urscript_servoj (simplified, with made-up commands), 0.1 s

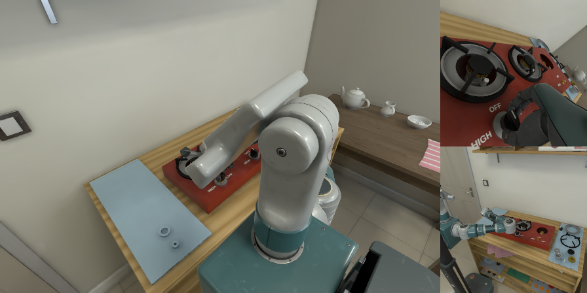R joints 88 60 -89 136 61 -114 126, 414 -226 960, -1 0 -100, 56 -83 -1, 27, tips 15 25 124, 24 66 125, 7 68 125, -10 42 56, -22 42 51. Torso joints 659. Base. Camera -24 183 1558, 57 -55 -61, -71 -70 -4
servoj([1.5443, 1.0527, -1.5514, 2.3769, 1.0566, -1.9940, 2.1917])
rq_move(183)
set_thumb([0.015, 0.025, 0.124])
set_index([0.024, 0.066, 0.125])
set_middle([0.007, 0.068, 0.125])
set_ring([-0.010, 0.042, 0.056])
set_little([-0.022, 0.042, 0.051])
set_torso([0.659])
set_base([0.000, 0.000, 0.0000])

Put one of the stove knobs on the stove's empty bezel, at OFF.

servoj([1.5336, 1.0535, -1.5575, 2.3769, 1.0428, -1.9874, 2.1947])
rq_move(222)
set_thumb([0.017, 0.040, 0.121])
set_index([0.023, 0.057, 0.124])
set_middle([0.006, 0.062, 0.123])
set_ring([-0.011, 0.042, 0.056])
set_little([-0.021, 0.041, 0.051])
set_base([0.000, 0.000, 0.0002])
